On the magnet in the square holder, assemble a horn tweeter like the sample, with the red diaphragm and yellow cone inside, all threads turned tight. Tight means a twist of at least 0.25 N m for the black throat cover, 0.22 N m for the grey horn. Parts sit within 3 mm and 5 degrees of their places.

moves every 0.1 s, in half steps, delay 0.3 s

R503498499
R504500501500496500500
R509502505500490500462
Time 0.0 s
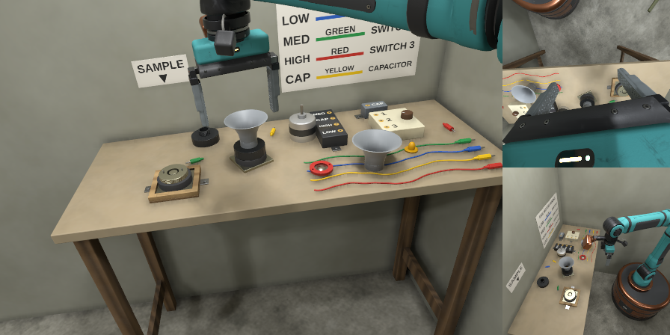C533 R491562387500600500403500476110

R522518522500470500500
R543538543500446500500
R564562569500420500500
R578580589502402501500
R590592599502392501500
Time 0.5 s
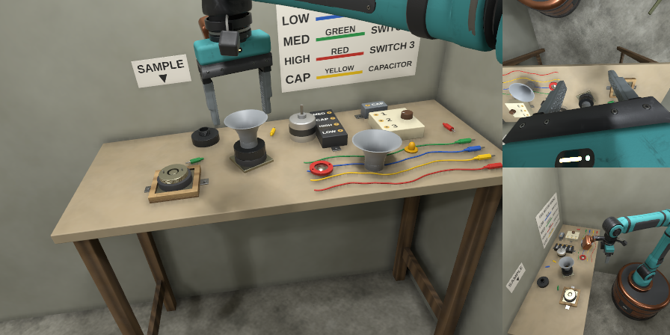C533 R492563388500600500404500471072

R594598604502388501500
R596598605500386500500
R595598602500386500500
R592598599500386500500
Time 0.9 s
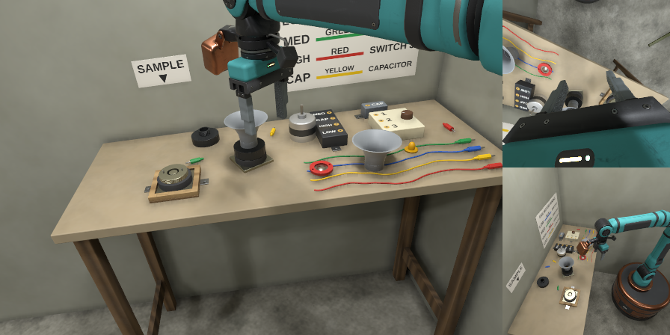C533 R506578404500600500438500422072

R583600592502386501500
R576602584503388499500
R562600569503400499500
R548590552503418499500
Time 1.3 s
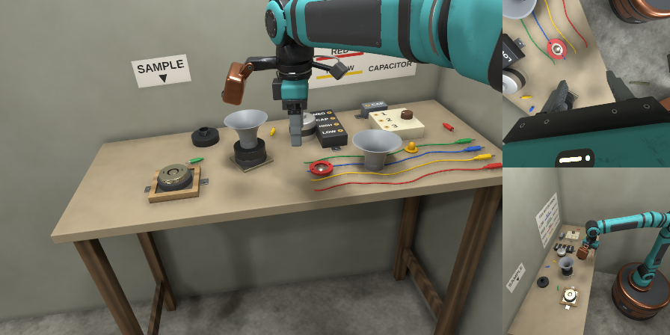C533 R520593420499600499492499400072

R531572533501444498500
R518554516501468498500
R506534506501486498500
R502516501
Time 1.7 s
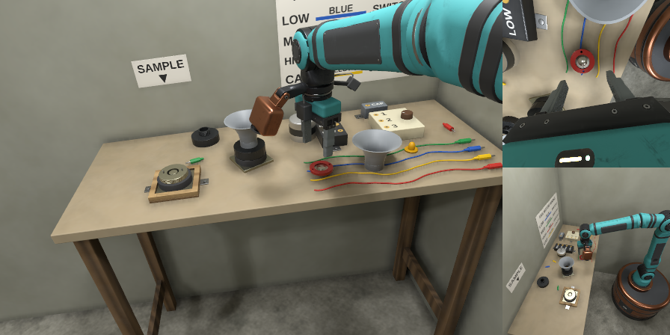C533 R531610432499600500550500413072

R501506498500498500500
hold
hold
hold
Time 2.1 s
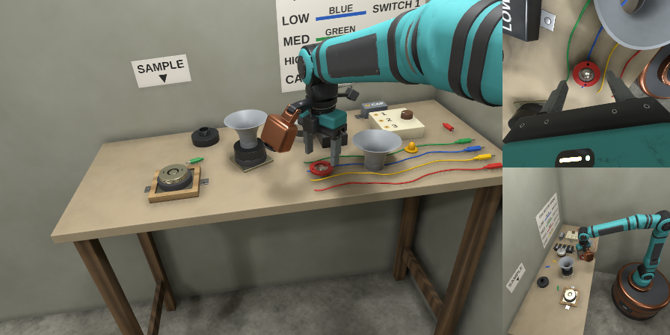C533 R533618435500600500562500422072

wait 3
R501496496
hold
hold
R501496498
hold
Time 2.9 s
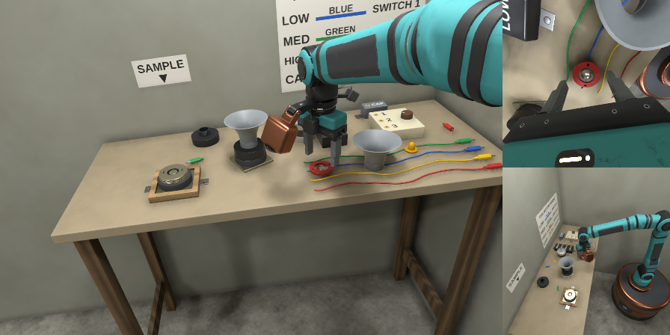C533 R533618435500600500562500422072

hold
R499502497
R499510497
R497524497
R499536497
R499534497
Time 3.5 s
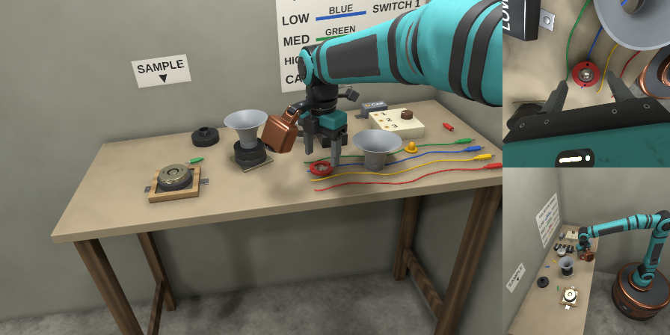C533 R533618434500600500562500422072

R501526498
hold
hold
hold
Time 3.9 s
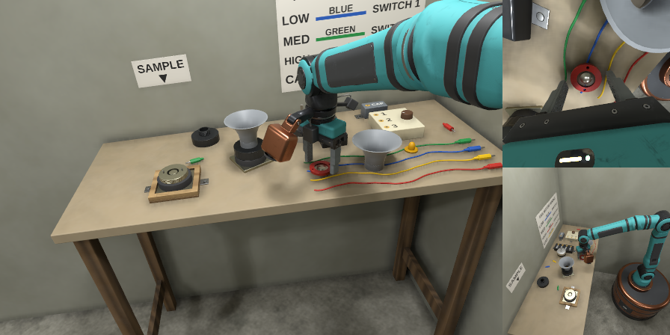C533 R533624434500600500562500422072

R501498498500500500460
R501498498500500500460
R500498500500500500460
R500498500502500501490
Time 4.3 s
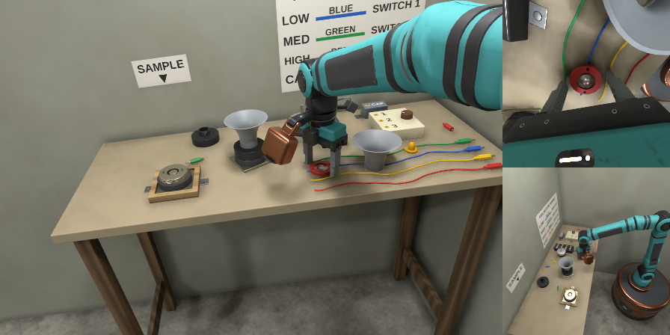C533 R533625434500600500562500422072

R500498500502500501490
R501498498500500500490
hold
hold
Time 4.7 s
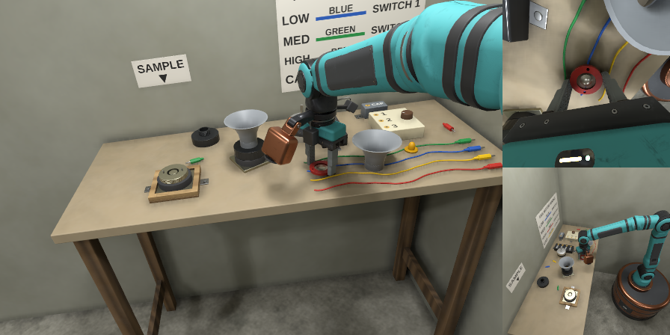C533 R533625434500600500562500422057

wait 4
R501492498
R499480497
R494454498500502500500
R484428497500504500500
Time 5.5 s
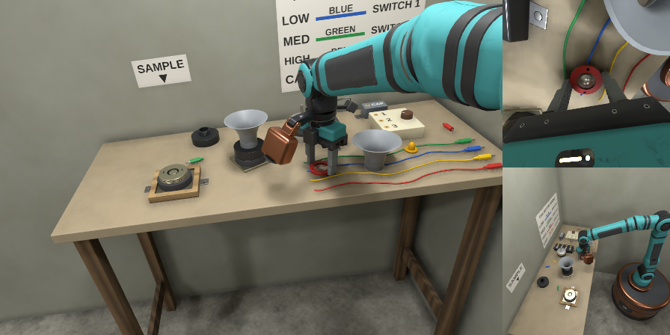C533 R533625434500600500562500422057

R459402497500506500500
R428384495502508501500
R390378496500510500500
R363380495500512500500
